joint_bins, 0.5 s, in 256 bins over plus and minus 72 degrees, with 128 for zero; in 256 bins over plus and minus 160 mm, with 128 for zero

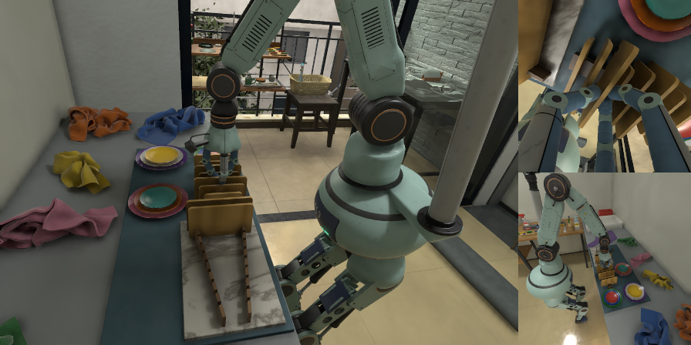R joints 9 11 129 3 30 79, 334 -59 92, 0 0 -100, -2 -100 0, 8, tips 0 -15 146, 11 7 147, -7 5 148. Torso joints 243. Base. Camera 439 627 548, -24 -81 -53, -97 23 9

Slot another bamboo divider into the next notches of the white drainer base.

127 121 127 126 136 130 3 128 140 121 113 119 118 140 121 118 128 128 128 128
